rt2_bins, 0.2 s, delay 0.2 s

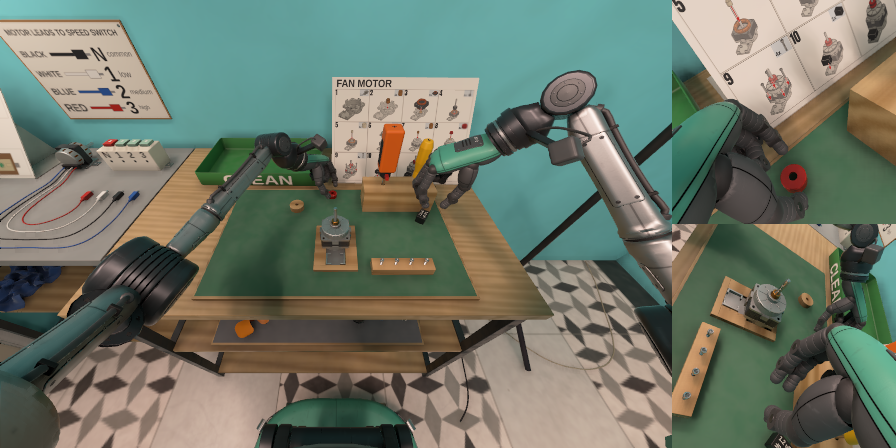R 485 -199 154, 0 0 -100, 25 97 0, 20, tips 15 29 124, 23 64 125, 6 64 125, -10 40 66, -21 39 59. L 670 15 39, -13 -37 -92, -93 35 -1, 25, tips 15 -19 124, 15 -75 125, 7 -44 74, -10 -41 66, -22 -39 60. Base. Head 0 39. Camera 148 0 454, 68 0 -74, 0 -100 0

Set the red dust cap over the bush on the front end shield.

0 128 128 128 128 128 128 201 128 128 128 128 128 128 128 128 128 128 128 128 128 128 128 128 128 127 128 128 128 188 128 128 128 128 128 128 128 128 128 128 128 128 128 128 128 128 128 128 128 128
